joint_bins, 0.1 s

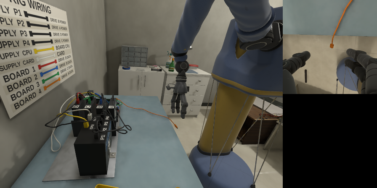R joints 122 48 103 143 69 -13 -96, 171 -612 848, 33 0 -95, -94 3 -33, 92, tips 0 -63 177, 15 52 178, -15 51 178. Torso joints 684. Base. Camera 787 -902 1231, -91 9 -41, 7 100 7

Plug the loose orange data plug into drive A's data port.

128 130 128 127 129 129 126 123 128 130 128 128 125 128 128 125 128 128 128 128 128
